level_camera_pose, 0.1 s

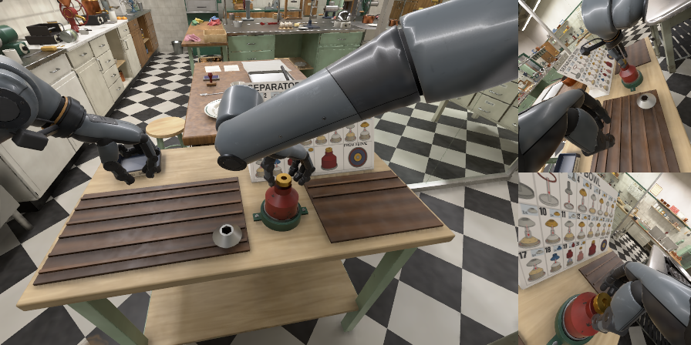R 58 359 415, 1 100 0, 90 -1 44, 44, tips 17 16 123, 26 77 125, 6 77 124, -15 77 121. L -242 295 353, 0 100 0, -75 0 -67, 19, tips 17 -29 124, 25 -65 125, 6 -64 124, -13 -40 67. Base. Head 3 40. Camera 493, 0 64 77, 100 0 0
R515590354501600500590499544044t500500500i500500500m500500500r500500500 L439574338500600500425500433019t500500500i500500500m500500500r500500500 B500500500 E500500

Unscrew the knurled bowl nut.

R515590354501600500600499502044 L440574338500600500425500433019i500500499 E499500
